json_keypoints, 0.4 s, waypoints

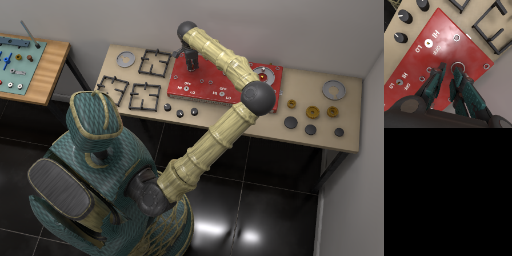R 646 90 954, 0 -1 -100, 62 78 -1, 20. Base. Camera -60 -636 2482, 27 31 -91, 63 -77 -8
{"arm": {"points": [646.8, 91.3, 1073.9, 633.8, 74.8, 954.0, 658.6, 106.0, 953.7]}, "base": [0.0, 0.0, 0.000]}

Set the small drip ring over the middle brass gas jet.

{"arm": {"points": [585.5, 234.4, 1060.8, 577.2, 216.1, 940.9, 593.4, 252.5, 940.8]}}
